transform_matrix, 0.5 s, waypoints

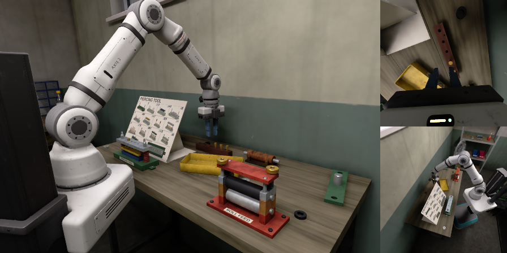R 511 -333 104, -1 0 -100, 65 -76 -1, 26. Base. Camera -494 -453 402, 95 20 -25, 20 -98 -5
matrix: 0.764 0.646 -0.008 0.511 0.646 -0.763 0.004 -0.333 -0.003 -0.008 -1.000 0.104; gripper: 0.026
base: 0.000 0.000 0.000

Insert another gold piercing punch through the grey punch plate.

matrix: 0.764 0.646 -0.003 0.528 0.646 -0.764 0.000 -0.346 -0.003 -0.002 -1.000 0.097
